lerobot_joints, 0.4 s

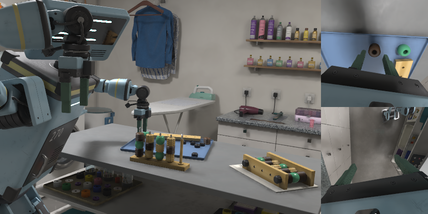R joints 40 122 19 118 134 -100 34, 308 -379 1193, 0 0 -100, 0 100 0, 110. L joints 110 108 -90 105 91 -84 -20, 297 624 908, 1 0 -100, 29 96 0, 50. Torso joints 407. Base. Camera 644 -1252 1338, -13 98 -15, 99 14 4
{"right_j1.pos": 39.9, "right_j2.pos": 122.3, "right_j3.pos": 18.5, "right_j4.pos": 118.1, "right_j5.pos": 134.2, "right_j6.pos": -100.3, "right_j7.pos": 33.9, "right_grip.pos": 100, "left_j1.pos": 110.3, "left_j2.pos": 107.7, "left_j3.pos": -89.5, "left_j4.pos": 104.5, "left_j5.pos": 90.7, "left_j6.pos": -83.6, "left_j7.pos": -20.3, "left_grip.pos": 45, "t1.pos": 406.8, "forward.pos": 0.0, "left.pos": 0.0, "turn_left.pos": 0.0}

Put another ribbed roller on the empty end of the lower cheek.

{"right_j1.pos": 39.9, "right_j2.pos": 122.3, "right_j3.pos": 18.5, "right_j4.pos": 118.1, "right_j5.pos": 134.2, "right_j6.pos": -100.3, "right_j7.pos": 33.9, "right_grip.pos": 100, "left_j1.pos": 108.4, "left_j2.pos": 107.1, "left_j3.pos": -92.5, "left_j4.pos": 104.1, "left_j5.pos": 90.1, "left_j6.pos": -78.9, "left_j7.pos": -20.2, "left_grip.pos": 45, "t1.pos": 406.8, "forward.pos": -0.1, "left.pos": 0.0, "turn_left.pos": 0.0}
